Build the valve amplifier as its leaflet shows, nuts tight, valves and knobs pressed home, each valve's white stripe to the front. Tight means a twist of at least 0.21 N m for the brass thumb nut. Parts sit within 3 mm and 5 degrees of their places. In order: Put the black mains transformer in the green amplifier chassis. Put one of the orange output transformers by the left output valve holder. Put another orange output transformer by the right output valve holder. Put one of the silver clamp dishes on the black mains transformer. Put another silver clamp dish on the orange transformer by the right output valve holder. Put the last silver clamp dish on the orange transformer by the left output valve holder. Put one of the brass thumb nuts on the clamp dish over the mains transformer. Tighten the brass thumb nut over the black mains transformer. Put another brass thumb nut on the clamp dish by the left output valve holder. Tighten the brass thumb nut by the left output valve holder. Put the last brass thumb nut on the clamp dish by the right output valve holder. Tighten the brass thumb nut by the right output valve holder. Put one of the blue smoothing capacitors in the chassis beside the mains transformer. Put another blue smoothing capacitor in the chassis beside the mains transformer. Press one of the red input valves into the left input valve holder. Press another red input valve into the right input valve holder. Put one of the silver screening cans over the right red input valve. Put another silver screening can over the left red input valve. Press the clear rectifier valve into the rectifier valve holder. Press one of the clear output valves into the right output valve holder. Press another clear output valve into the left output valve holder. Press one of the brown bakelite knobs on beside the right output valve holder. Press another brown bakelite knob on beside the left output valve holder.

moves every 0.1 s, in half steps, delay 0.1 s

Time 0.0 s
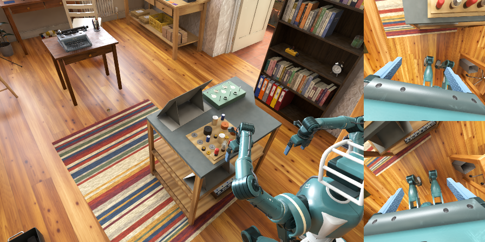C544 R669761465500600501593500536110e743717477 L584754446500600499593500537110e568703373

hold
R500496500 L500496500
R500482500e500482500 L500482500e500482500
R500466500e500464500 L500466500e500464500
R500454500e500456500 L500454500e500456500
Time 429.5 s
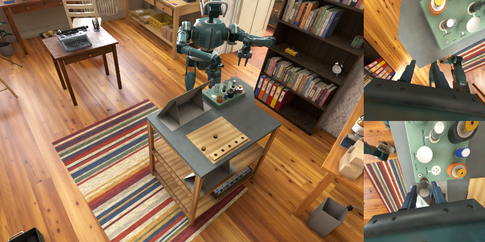C544 R573781645500600501557500418036e514728691 L640769702500600500400500509044e701732741

R541520467500576500500
R537526471500566500500
R522532482499540501500
R510532492499516501500
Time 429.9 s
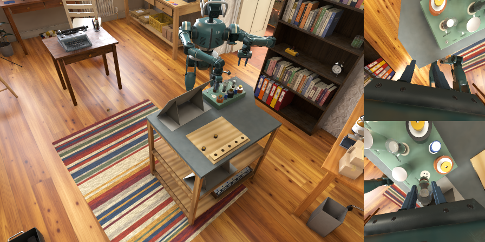C544 R580787639500600500514500401036e527731692 L640769702500600500400500509044e701732741

R501520499
hold
hold
hold
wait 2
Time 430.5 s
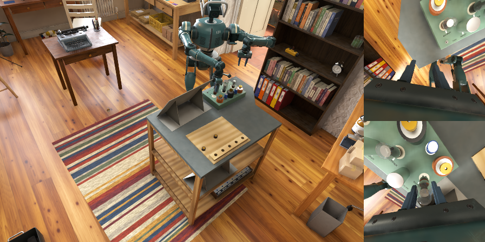C544 R580790639500600500512500401036e527733692 L640769702500600500400500509044e702732741

hold
R497508500497504500500
R496516502494506500500
R496518502496504499500
R500514500
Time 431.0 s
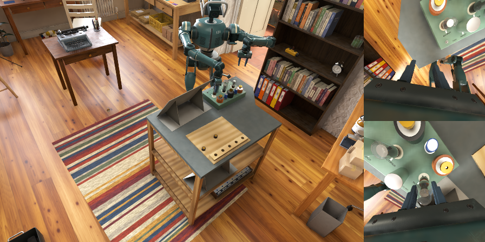C544 R580792639500600498510498401036e525733692 L640769702500600500400500509044e702732741

R500512500
R500510500
R500508500
hold
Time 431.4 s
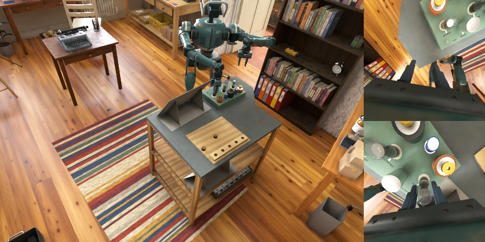C544 R579794639500600497510497400036e525735692 L640769702500600500400500509044e702732741

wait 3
R500502500
R500506500
R500510500
R501512499
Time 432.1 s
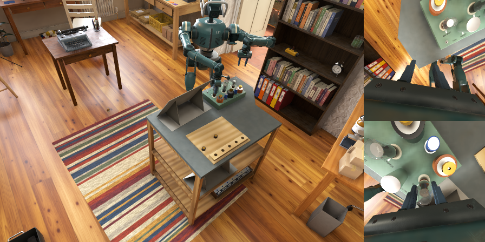C544 R579795639500600497510497401036e525735692 L640769702500600500400500509044e702732741

R501512499
R500512500
R499518499
R500522497
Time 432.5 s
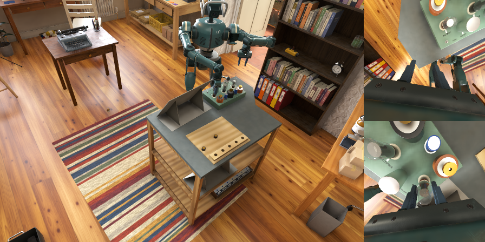C544 R579796639500600497510497401036e525736692 L640768702500600500400500509044e702732741

R500528497
R500532497
R500502497
hold
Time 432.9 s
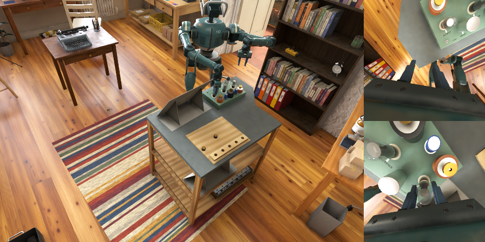C544 R580797639500600497510497401036e525736692 L640768702500600500400500509044e702732741

hold
hold
hold
hold
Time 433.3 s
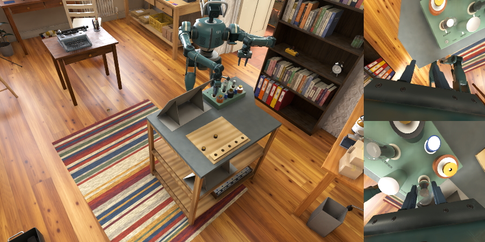C544 R580797639500600497510497401036e525736692 L640768702500600500400500509044e702732741

R499502499
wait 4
R500500500
hold
hold
hold
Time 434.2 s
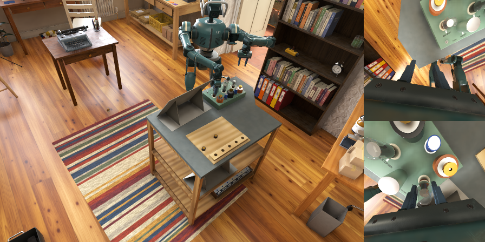C544 R579797639500600497510497401036e524736692 L640769702500600500400500509044e702732741

R500500500500500500510
R500500500500500500508
hold
hold
hold
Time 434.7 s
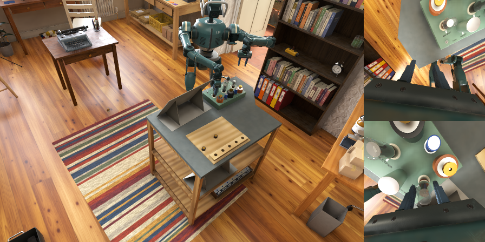C544 R579797639500600497510497401044e524736692 L640769702500600500400500509044e702732741

hold
R500470500
R499436499
R494410503
R486404512501498501500
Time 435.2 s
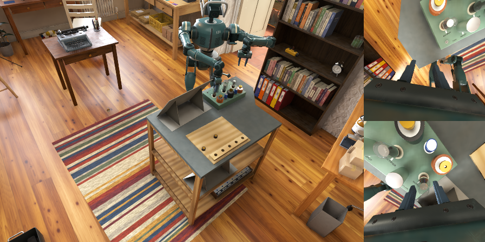C544 R579785639500600497510497401044e523730692 L640769702500600500400500509044e702732741

R466412526
R444430541500498500500
R426458555501496499500
R418482564503494500500
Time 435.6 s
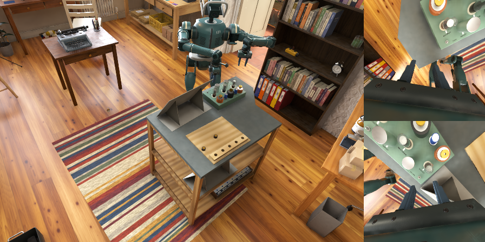C544 R568769648500600497512497401044e507722692 L640769702500600500400500509044e702732741

R414498568
R414502568501496501500
R414502568501494501500
R414502568
